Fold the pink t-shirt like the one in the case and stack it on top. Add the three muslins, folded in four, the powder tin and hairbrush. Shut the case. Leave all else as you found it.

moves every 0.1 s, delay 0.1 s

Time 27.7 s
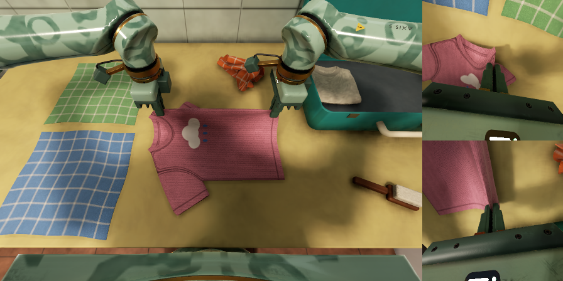C560 R544598330500600500501500600004e607538295 L467599331500600500501500600003e403536299 E500560

R500471506 L500471506
R500469508 L500470507e503486501
R500469508 L500469507e504485501
R500469509 L500468508e505482501
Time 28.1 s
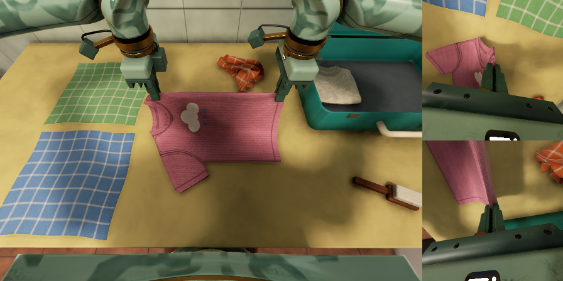C560 R544583334500600500501500600004e605529296 L467584334500600500501500600003e404527300 E500560

R501469509 L500468509e506482501
R501469509 L500469509
R500469510 L500470509
R500471510 L500471510
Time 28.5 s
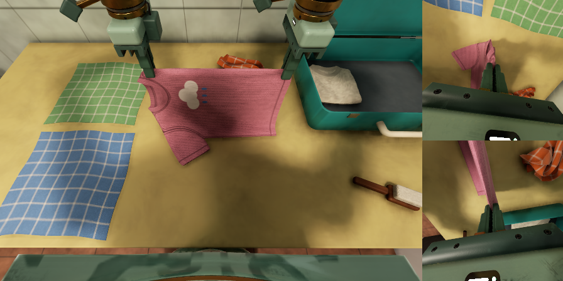C560 R544570338499600500501500600004e603520296 L467570338500600500501500600003e407519300 E500560

R500471511 L500472511
R500472512 L500473511
R500472512 L500472512
R500473513 L500472513
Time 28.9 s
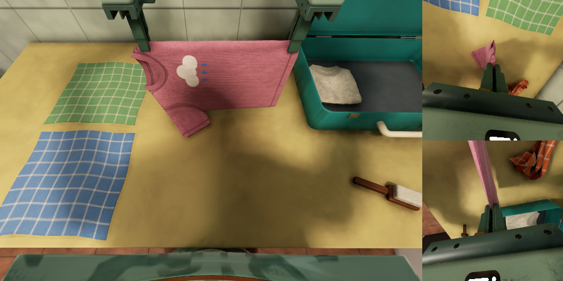C560 R544558342499600500501500600004e599514297 L467559343500600500501500600003e410513300 E500560

R500473514 L500472513
R500473515 L501473514
R500475514 L501475514
R500484508501500499500 L500485508
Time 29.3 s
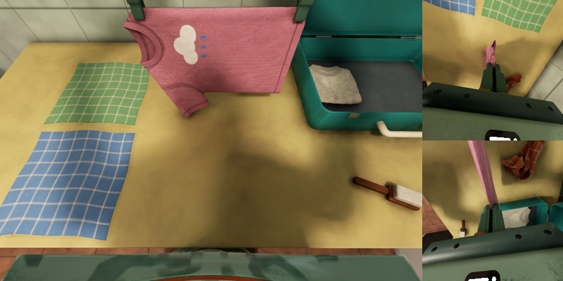C560 R544545350499600499501501600004e591505297 L467545350501600500500500600003e418503300 E500560

L500495502
R500499500
hold
hold
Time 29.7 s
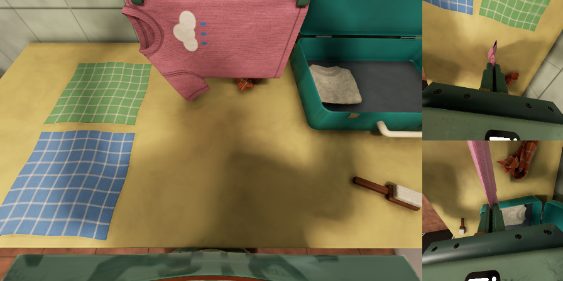C560 R544542351500600500501500600004e590504297 L467543351500600500500500600003e419503299 E500560

hold
hold
hold
hold
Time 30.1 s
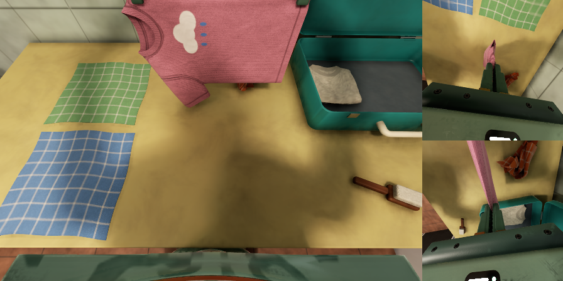C560 R544542351500600500501500600004e590504297 L467543351500600500500500600003e419503299 E500560

hold
hold
hold
hold
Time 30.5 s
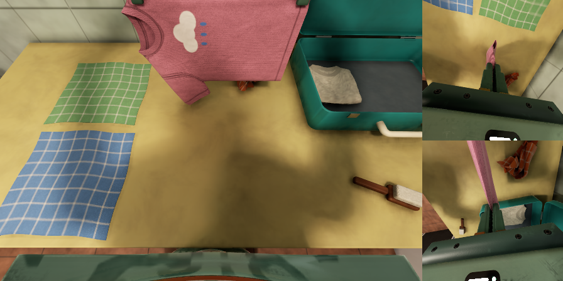C560 R544542351500600500501500600004e590504297 L467543351500600500500500600003e419503299 E500560

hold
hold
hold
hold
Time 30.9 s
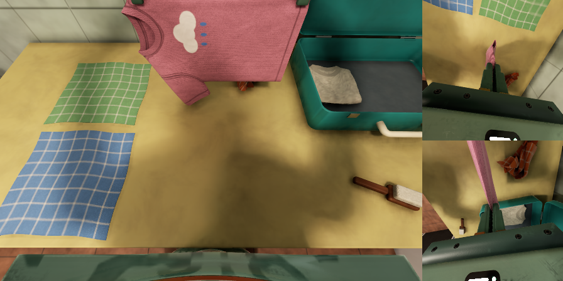C560 R544542351500600500501500600004e590504297 L467543351500600500500500600003e419503299 E500560

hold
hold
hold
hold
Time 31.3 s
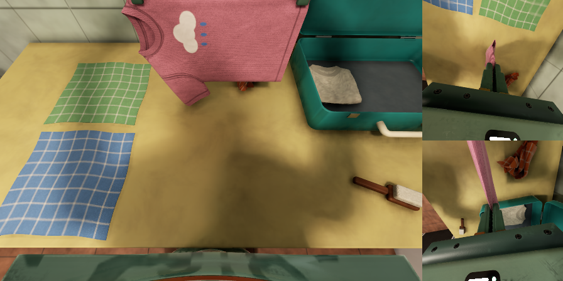C560 R544542351500600500501500600004e590504297 L467543351500600500500500600003e419503299 E500560

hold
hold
R500500510 L500499511
R501500521 L500500521
R501501521 L500502521
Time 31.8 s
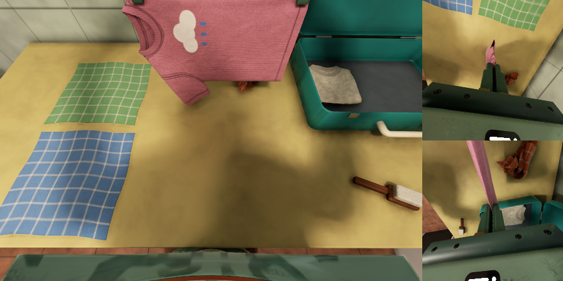C560 R544542354500600500501500600004e586504299 L467543355500600500500500600003e424503301 E500560

R500501515 L500501515
R499501506 L500501506
R500503499 L500503499
R500507491 L499507491
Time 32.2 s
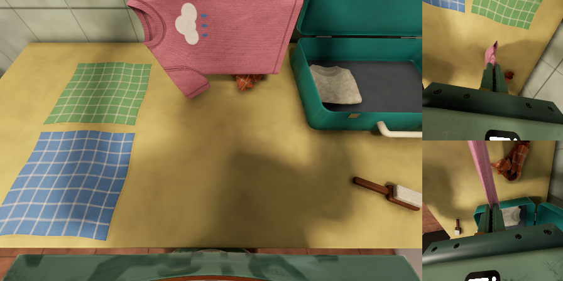C560 R544543360500600500501500600004e583505300 L467544360500600500500500600003e427504302 E500560

R500511484 L499512484
R500514479 L499515479
R500517477 L500516478
R500518478 L500517479
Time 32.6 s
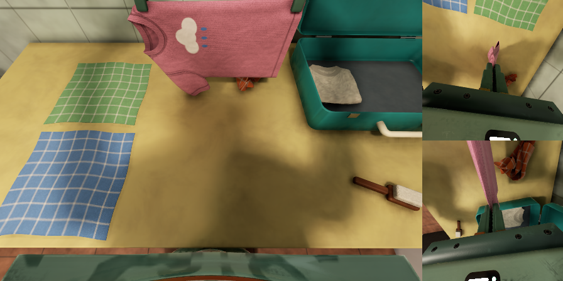C560 R544548354500600501501499600004e589507299 L467549354500600501500499600003e420506301 E500560

R500517480e517515497 L499517480
R500518480 L499519480
R500519480 L500520480
R500520479 L500521480
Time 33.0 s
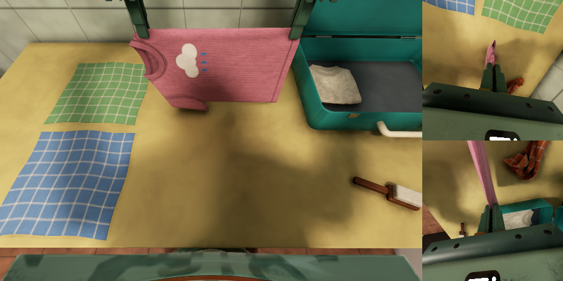C560 R544558344500600501501499600004e599515297 L467559344500600500501500600003e410512300 E500560

R500521479 L499521480e486518498
R500523479 L499522479
R500522479 L499522479
R500523479 L500523479
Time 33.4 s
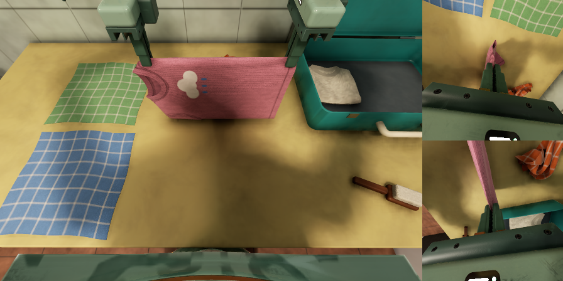C560 R544568335500600501501499600004e605521295 L467569335500600500501500600003e404520299 E500560

R500523479 L500523479
R501523478 L500523479
R500522478 L499522479
R500522479 L499522480
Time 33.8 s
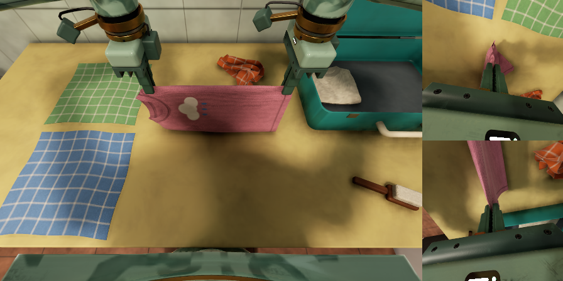C560 R544579326500600501501499600004e609528293 L467580326500600500501500600003e400527297 E500560

R500522479 L499522480
R500521480499500501500 L500521480
R500520481 L500520480
R500519480 L500519480
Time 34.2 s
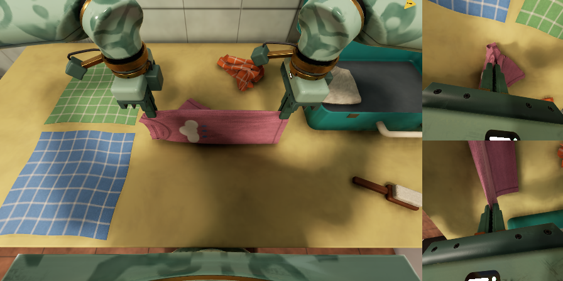C560 R544588317500600500501500600004e612534291 L467589317500600500501500600003e398533296 E500560

R500517481 L500518481
R500515482501500500500 L499516483501500500500
R500515482 L499515483
R500514482501500500500 L500514483501500500500
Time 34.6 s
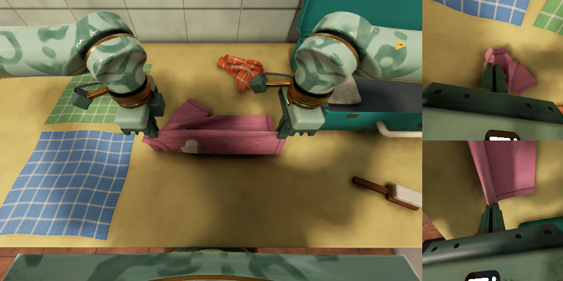C560 R544596309500600501501499600004e614539289 L467597309500600501501499600003e396537295 E500560

R500514483501500500500 L500514484502500500500
R500513484502500500500 L500513484
R500513484 L500513483501500500500
R500512484501500500500 L499512484502500501500
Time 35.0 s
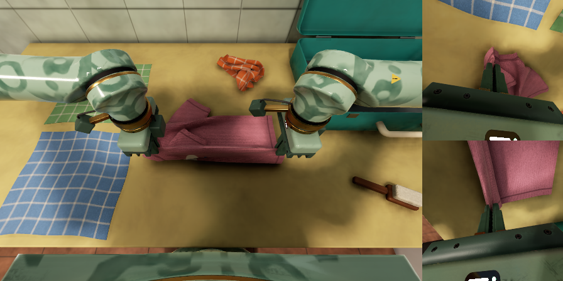C560 R544603301500600503501497600004e615542288 L467604302500600503501497600003e395542294 E500560

R500511484501500500500 L499512485
R501511485502500500500 L500511485501500500500
R501511485 L500510485502500500500
R500509485502500500500 L500510485502500500500
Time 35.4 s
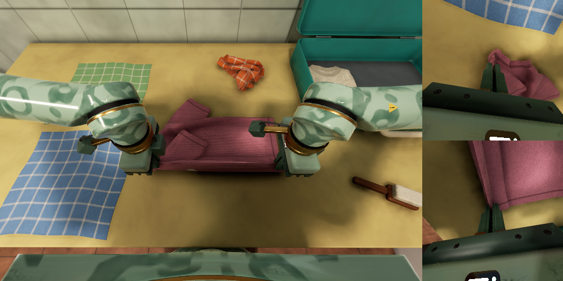C560 R544608295500600505501495600004e616546287 L467609295500600505501495600003e396545294 E500560

R500508486 L500509486
R500505492 L500505492501500500500
hold
R500500499
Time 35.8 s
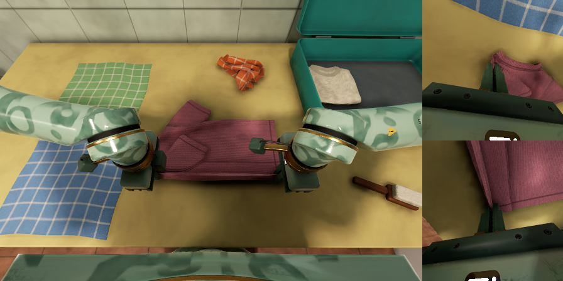C560 R544611290500600507501493600004e615548286 L467612291500600507501493600003e396547294 E500560

hold
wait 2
R500499500500500500532 L499500500500500500532
hold
hold
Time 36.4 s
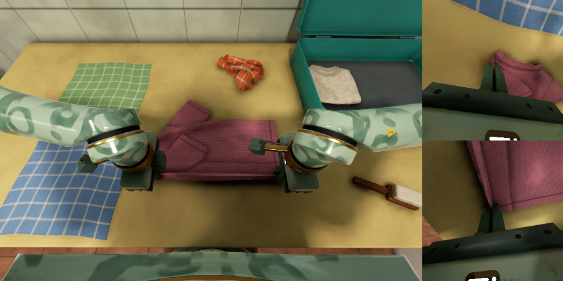C560 R544611290500600507501493600025e615548286 L467612291500600507501493600030e396547293 E500560

hold
hold
hold
R500492500 L500491499
R500483500 L500482499
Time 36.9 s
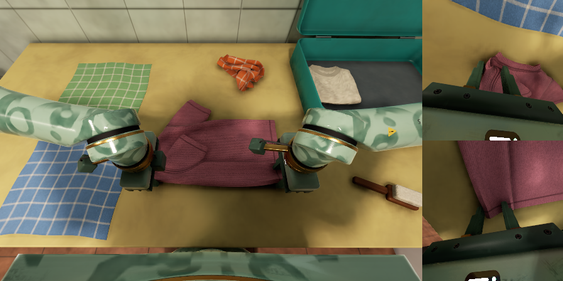C560 R544611290500600507501493600036e615548286 L467612291500600507501493600035e396547293 E500560

R500480499 L500480500
R500482500 L500481500
R500483502 L500482501
R500483503 L500482502
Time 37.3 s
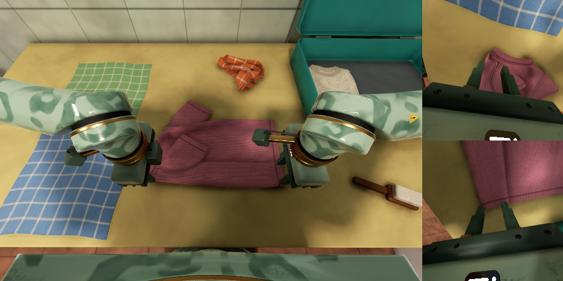C560 R544603291500600507501493600036e616543287 L467603291500600507501493600035e395542294 E500560

R500482506499500500500 L501482507499500500500
R500482511498500500503 L502481515498500500503
R501482520497500499500 L503481525497500500500
R501482527 L504481533497500500504
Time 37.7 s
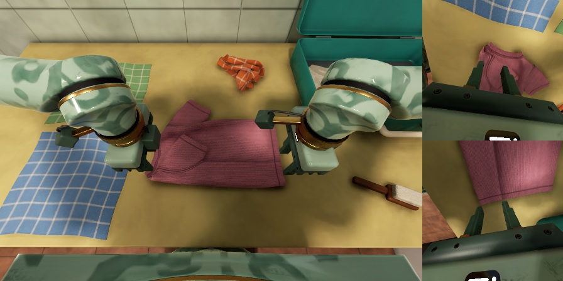C560 R544595295500600505501495600039e616539287 L467595296500600505501495600038e395537294 E500560

R501484531498500500500 L506483538498500500500
R502487532498501500500 L506486539498500500500
R502492531498500500500 L507490538
R501496529 L507494536499500500500
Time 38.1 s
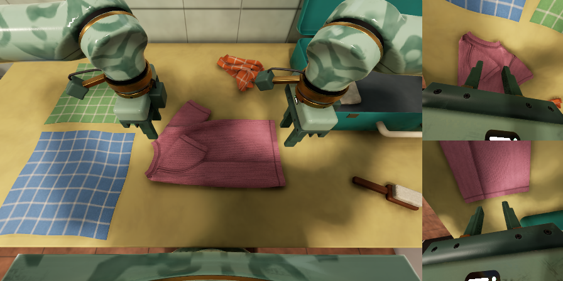C560 R545588310500600500501500600039e614533289 L470588315500600500501500600039e400531298 E500560

R501498527500500500500 L507498535
R501499526 L508500534
R501500526 L510500533
R501500526 L511500534
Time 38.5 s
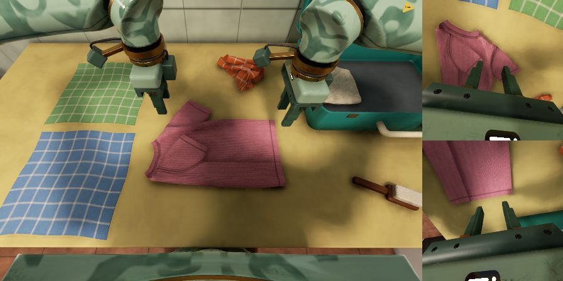C560 R545588323500600499501501600039e611532292 L474587331500600499500501600039e408530302 E500560

R501499526 L512500535
R501499524 L512500532
R500500515 L507500519
L502500506
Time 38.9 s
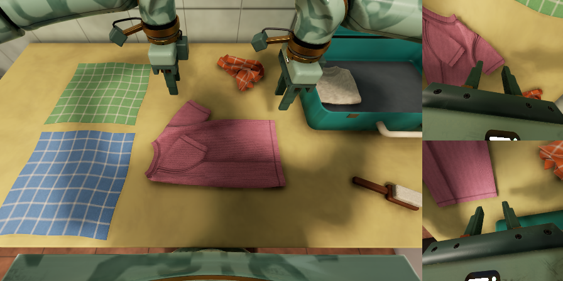C560 R545588332500600500501500600039e607531294 L478588344500600499501501600039e417529305 E500560

R500499499 L500499500
hold
hold
hold
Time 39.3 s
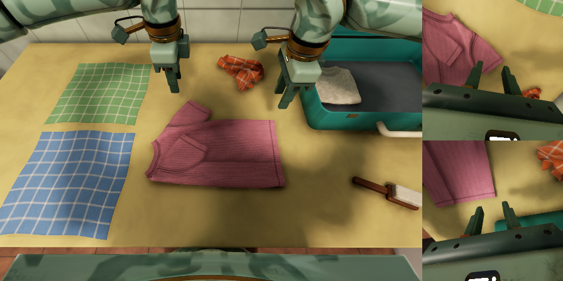C560 R546588332500600500501500600039e607532295 L478587344500600500501500600039e417529306 E500560

R500511497 L508512504
R500524496 L516524508
R500528497 L517527508
R500524496500500500497 L514525507
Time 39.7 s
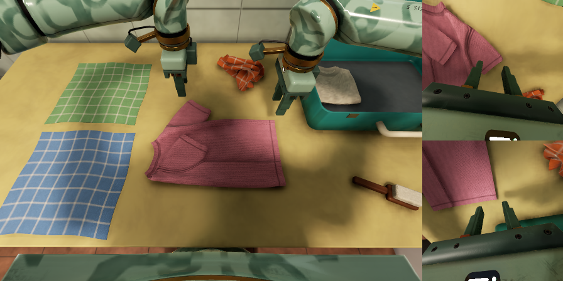C560 R546595331500600500501500600039e607534294 L482594346500600500500500600039e421532307 E500560

R499521496 L509523504
R499520498 L505521502
R500519499 L502520501
R500517499 L501520500e502516499
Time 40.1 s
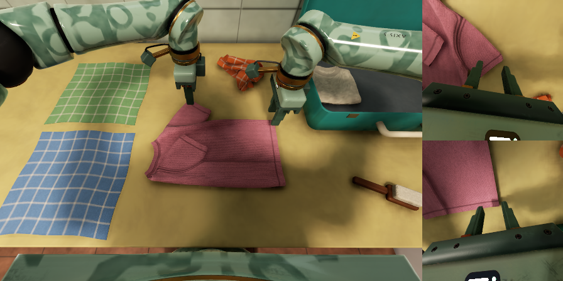C560 R545605331500600500501500600036e607540294 L486605348500600500501500600039e427538308 E500560

R500514499 L500516500
R500512500 L500514500
R500510500 L500511499
R500507499 L500508499
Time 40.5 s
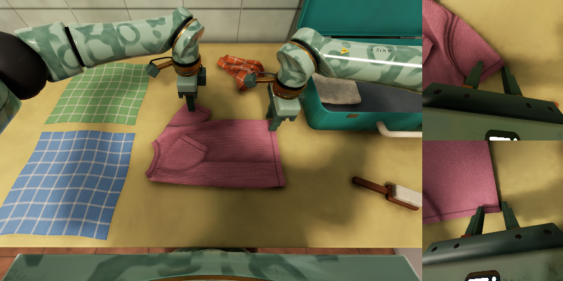C560 R546612331500600500501500600036e606544294 L486613348500600500501500600039e428545308 E500560

R500505499 L500505500
R500503499 L500503500
R500502499
hold
hold
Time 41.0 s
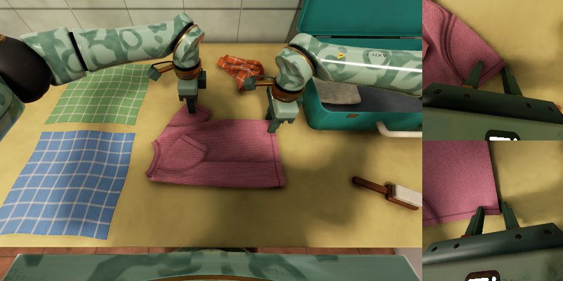C560 R546613331500600500501500600035e606545294 L486614349500600500501500600039e428546308 E500560

R500502498500500500497 L500501499500500500496
R500502498500500500493 L500501498500500500490
R500502498 L500501497
R500502497500500500495 L500501497500500500497
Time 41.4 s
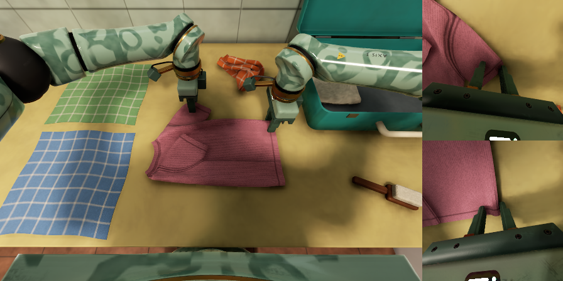C560 R546613330500600500501500600028e607545294 L486614348500600501501499600029e428546308 E500560

L500500497
R500502497500500500497 L500501497499500500495
R500502496 L499501497
R500502497500500500495 L499500497500500500496
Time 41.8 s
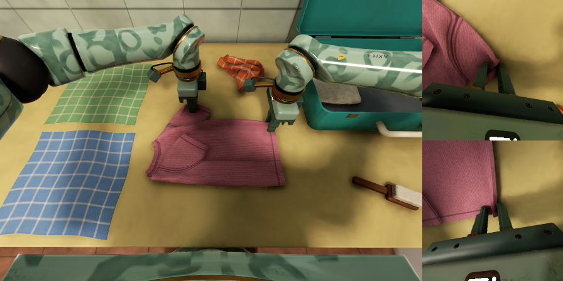C560 R545613329500600500501500600020e607545294 L486614347500600500501500600021e428546308 E500560

R501502497 L500501497
R501502497500500500497e502505498 L500501498500500500496
R500502496 L500500497
R500502497500500500497 L500501497500500500496
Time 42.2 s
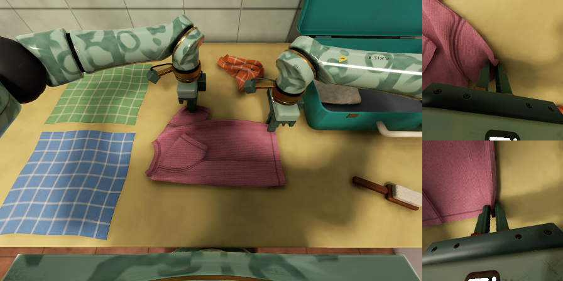C560 R545613328500600500501500600012e607546294 L486614346500600500501500600013e427546307 E500560

R500502497 L500501497
R501502497500501500497 L500500497500500500497
R501502497 L500501497
L500501497
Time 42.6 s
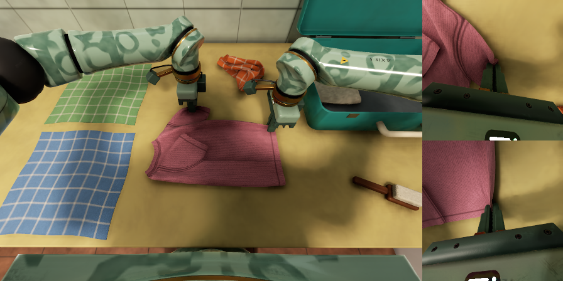C560 R545613327500600500501500600003e608546293 L486614345500600501501499600003e426546307 E500560

R500502497 L500500497
R500502496 L500501497
hold
hold
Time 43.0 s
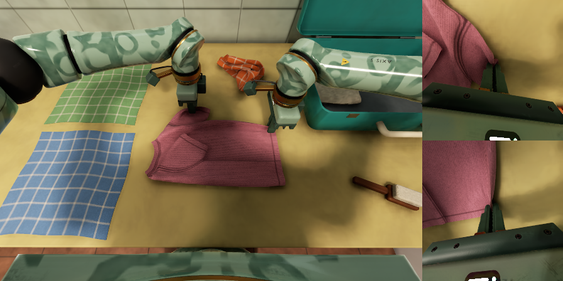C560 R545613327500600501501499600003e608546293 L486614344500600501501499600003e426546307 E500560

hold
R501499498 L500492496
R501496497 L499484492
R500493497 L499481490
R499492496 L499482489
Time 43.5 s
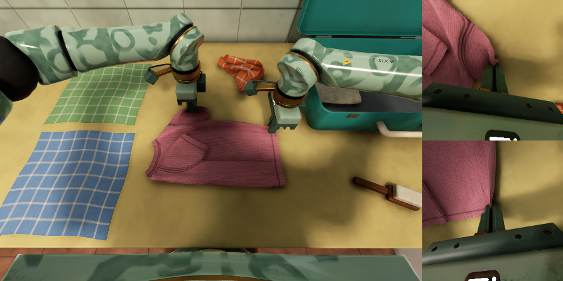C560 R546612326500600500501500600003e608546292 L486611342500600501501499600003e424544307 E500560

R500493496 L499483489500500500500
R500493496501500500500 L500484489501500500500
R500493495503500500500 L500485488502500500500
R500493494503500500500 L499485486503500500500
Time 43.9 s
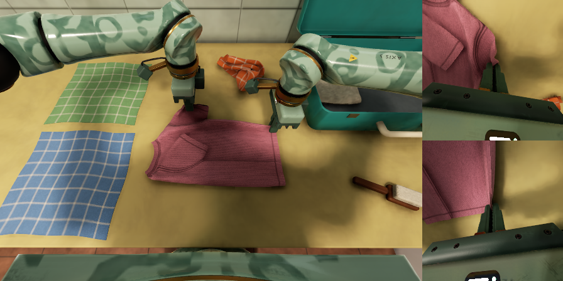C560 R545609324500600502501498600003e610544292 L486602337500600502501498600003e420538306 E500560

R500493494503500500500 L499485485503500500500
R500493493503500500500 L500486485503500500500
R500494492503500500500 L499488485503500500500
R500494493503500500500 L499489484503500500500
